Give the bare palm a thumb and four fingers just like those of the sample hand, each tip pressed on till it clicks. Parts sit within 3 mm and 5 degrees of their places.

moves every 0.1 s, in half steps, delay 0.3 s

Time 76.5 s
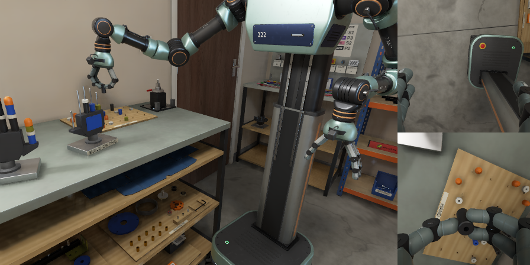C521 R405547492491600503405491530008t500486629i512511630m488511630e478512525 L609586416501600500435501576126t500575645i512426647m488426647e677517455

R510454404500512502500
R510452404500512502500
R510452404500510500500
R509458412500508500500
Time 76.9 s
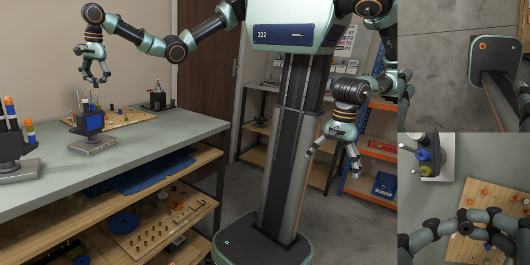C521 R407538471491600504409491539008t500486629i512511630m488511630e477507506 L609586416500600500435501576126t500575645i512426647m488426647e677517455

R507462422500508502500
R506470438
R506476454
R505484476
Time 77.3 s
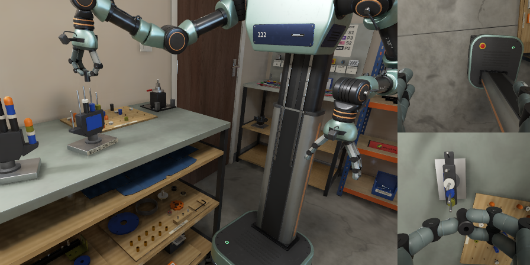C521 R408529452491600505412490546008t500486629i512511630m488511630e477496490 L609586415500600500435500576126t500575645i512426647m488426647e677517455

hold
hold
hold
hold
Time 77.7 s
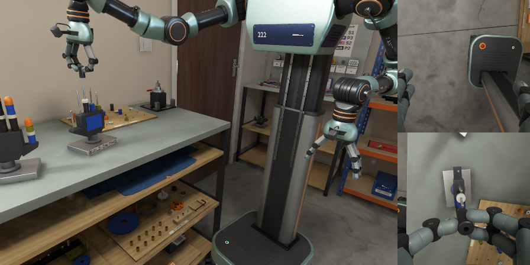C521 R409526446491599505412490546008t500486629i512511630m488511630e477491485 L610586415500600500435500576126t500575645i512426647m488426647e677516455

hold
R502500502
hold
hold
hold
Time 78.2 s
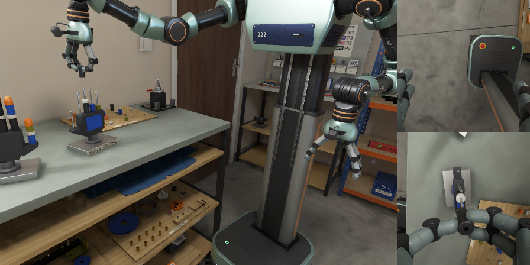C521 R409526446491599505412490546008t500486629i512511630m488511630e477491485 L610586416500600500435500576126t500575645i512426647m488426647e677516455

R500512504
R500524504502500500500t500504499
R500528502
R502520500
R502514502
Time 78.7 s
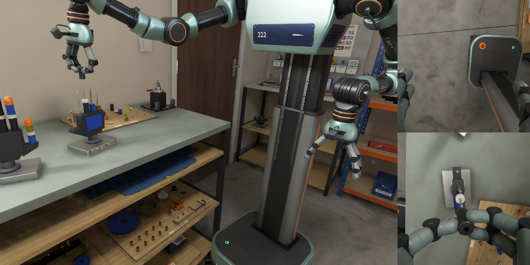C521 R408529446491599505412490546008t500486629i512511630m488511630e478492485 L610586416500600500435500576126t500575645i512426647m488426647e677516455

R504510502
R502508502
R502508502
hold
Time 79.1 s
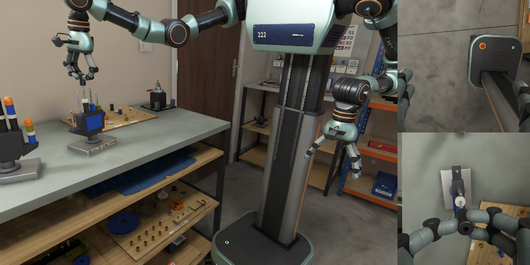C521 R408533446491599506412489546008t500486630i512511630m488511630e478494486 L609586416500600500435500576126t500575645i512426647m488426647e677516455

hold
hold
R502514502
R502528500
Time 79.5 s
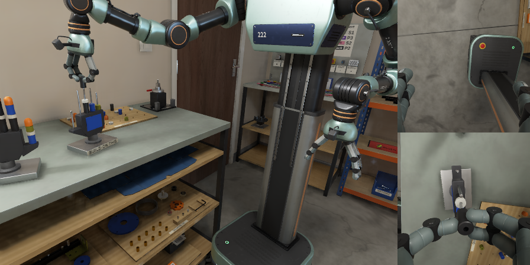C521 R408534446491599506412489546008t500486630i512511630m488511630e478494486 L609586416500600500435500576126t500575645i512426647m488426647e677516455

R504536500
R502532500
R502528502
R502520502
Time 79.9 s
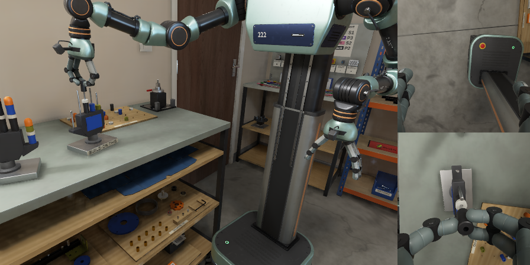C521 R408539446491599506412489546008t500486630i512511630m488511630e479496486 L610586416500600500435500576126t500575645i512426647m488426647e677516455

R504510502
hold
hold
hold
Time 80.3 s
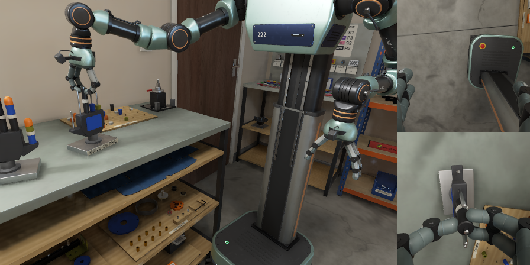C521 R408544446491599506412489546008t500486630i512511630m488511630e479497486 L609586416500600500435500576126t500575645i512426647m488426647e677516455

Rt500502499i500498499m500498499
Rt500499500i500499500m500499500
Rt500498500i500502500m500502500
Rt500497500i500503500m500503500
Rt500496500i500505500m500505500
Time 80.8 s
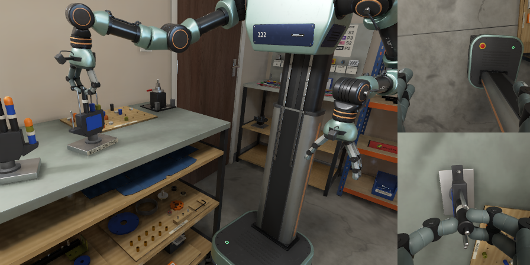C521 R408544446491599506412489546008t500486630i512511630m488511630e479497486 L609586416500600500435500576126t500575645i512426647m488426647e677516455

Rt500495500i500506500m500506500
Rt500497500
hold
hold
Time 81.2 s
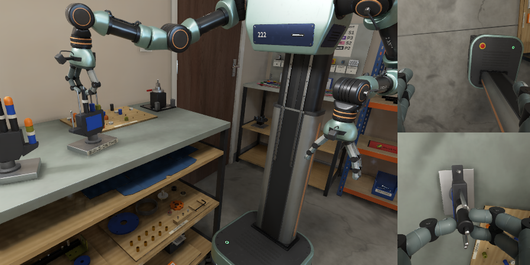C521 R408544446491599506412489546017t500481630i512516630m488516630e479497486 L609586416500600500435500576126t500575645i512426647m488426647e677516455

Ri500501500
R502486504
R502468510
R503458528500502498500
R502464552498500498500
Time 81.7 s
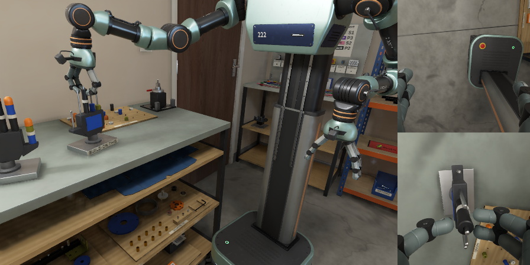C521 R408544446491599506412489546021t500480630i512519630m488519630e479497486 L609586416500600500435500576126t500575645i512426647m488426647e677516455

R501482578498500496500
R498502598498500496500
R498520604498500496500
R500532602498500496500
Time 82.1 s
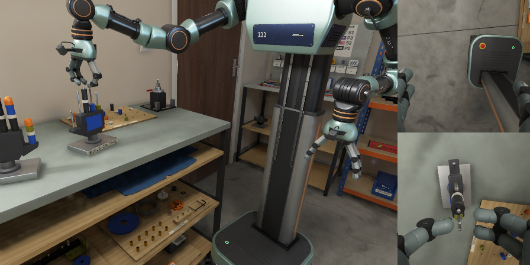C521 R408537451492600505412490546022t500480630i512519630m488519630e478499490 L610586415500600500435500576126t500575645i512426647m488426647e677516455

R500540602498500496500
R502542600498500496500
R504542600
R506544600498500498500
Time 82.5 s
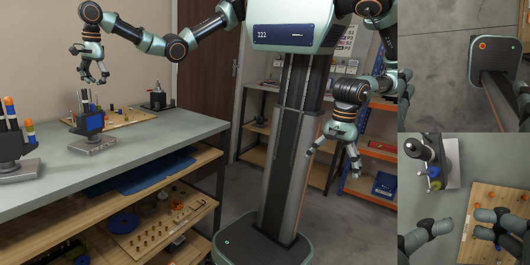C521 R408541472494600504412493546022t500480630i512519630m488519630e477508507 L609586416500600500435500576126t500575645i512426647m488426647e677516455

R508544600498500498500
R508540598498500498500
R510540600498500498500
R510540602498500498500
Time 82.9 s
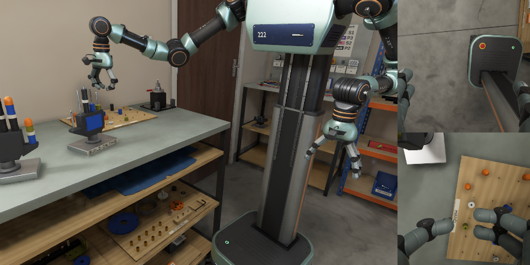C521 R409552496496600502411496546022t500480630i512519630m488519630e480513532 L609586416500600500435500576126t500575645i512426647m488426647e677517455

R510540600
R510540600498502498500
R512540601
R512538599500500498500
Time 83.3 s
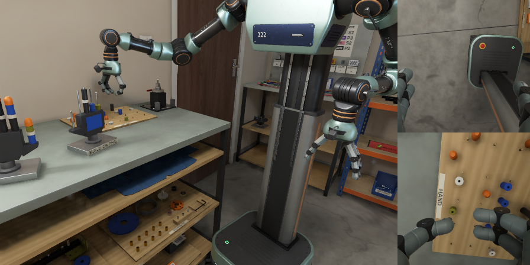C521 R410561517498600501411498546022t500480630i512519630m488519630e484511552 L609586416500600500435500576126t500575645i512426647m488426647e677517455

R512538601
R512538599498500498500
R512536597
R511532584
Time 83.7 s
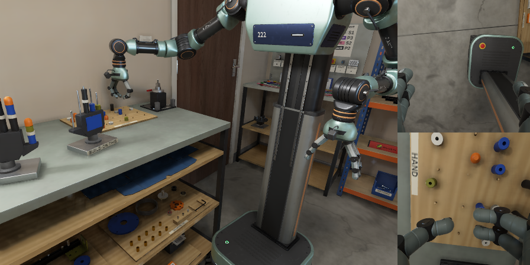C521 R412570538499600501412499547022t500480630i512519630m488519630e488504566 L609586416500600500435500576126t500575645i512426647m488426647e677517455

R509528570
R508522558
R506512538
R503504516
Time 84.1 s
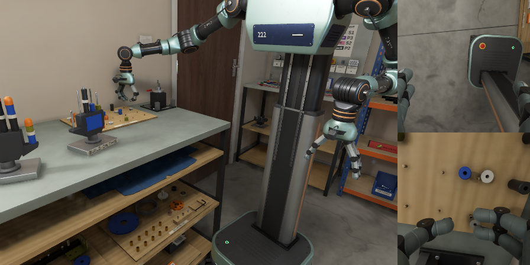C521 R414578558500600500412501547022t500480630i512519630m488519630e490500572 L609586416500600500435501576126t500575645i512426647m488426647e677517455

hold
R502498498
hold
hold
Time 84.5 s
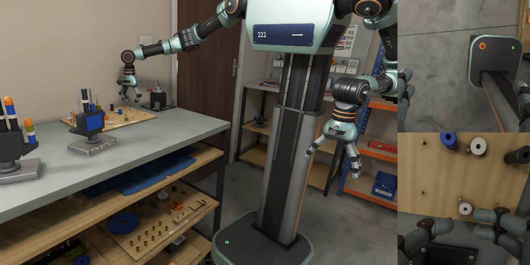C521 R415580565500600500412500547022t500480630i512519630m488519630e490499573 L609586416500600500435500576126t500575645i512426647m488426647e677517455

hold
R502496496
hold
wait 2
R502516498
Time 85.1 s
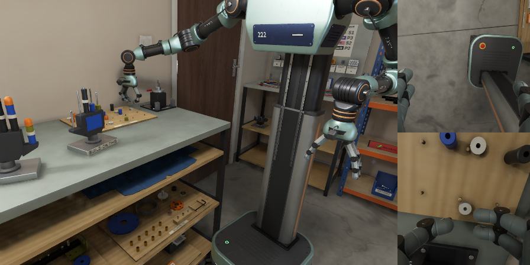C521 R415580564500600500412500547022t500480630i512519630m488519630e490499573 L609586416500600500435501576126t500575645i512426647m488426647e677517455

R500536498
R500542496
R500536496
R502526498
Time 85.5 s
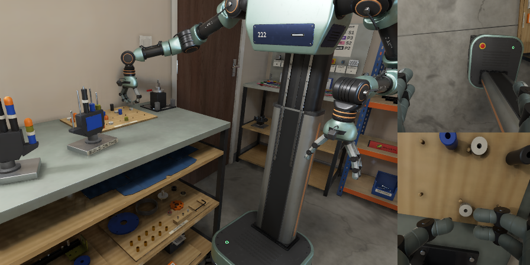C521 R415583564500600500412500547022t500480630i512519630m488519630e490500573 L609586416500600500435501576126t500575645i512426647m488426647e677517455

R504516500
R502506500
hold
hold
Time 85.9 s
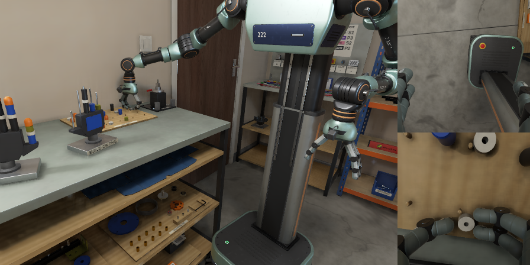C521 R415590564501600500412501547022t500480630i512519630m488519630e490506567 L609586416500600500435501576126t500575645i512426647m488426647e677517455

hold
Rt500505500i500495500m500495500
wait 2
Rt500503500i500495500m500495500
Rt500503500i500495500m500495500
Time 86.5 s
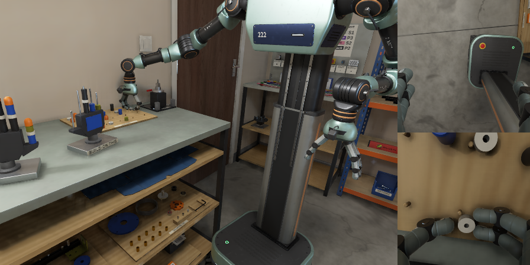C521 R415591564500600500412500547017t500482629i512517630m488517630e490507566 L610586416500600500435500576126t500575645i512426647m488426647e677517455

Rt500498500i500501500m500498500
Rt500501498i500499499m500499499
Rt500504497i500497498m500497498
Rt500507496i500494497m500496497
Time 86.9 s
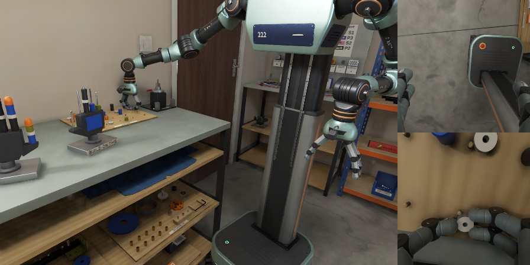C521 R415590564500600500412500547011t500485630i512513631m488512631e490506566 L610586416500600500435500576126t500575645i512426647m488426647e677517455

R504498500
Rt500507497i500494497m500494497
R502498500m500494498
R500488498t500506498
